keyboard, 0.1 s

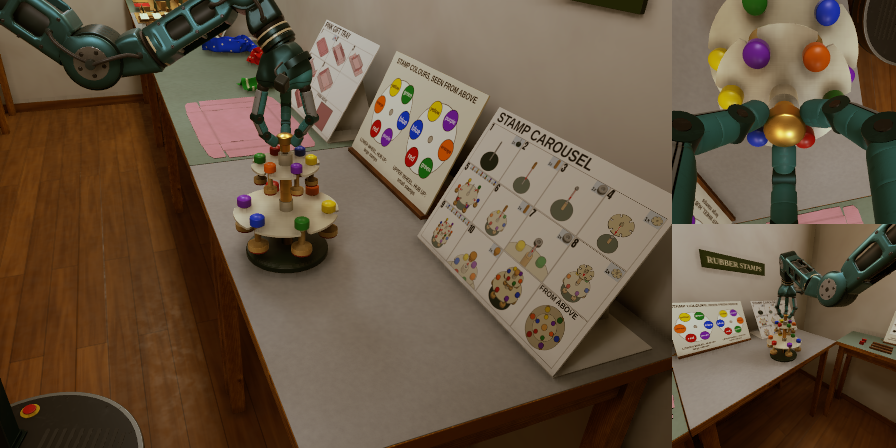R -81 353 936, -1 100 1, -88 -2 47, 25, tips 0 -21 152, 19 11 152, -17 10 152. Base. Camera 1451, 1 49 87, 100 -2 0

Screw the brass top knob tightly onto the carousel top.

> e12 x15 thumb 0 2 -1 index -1 -1 -1 middle 1 -1 -1
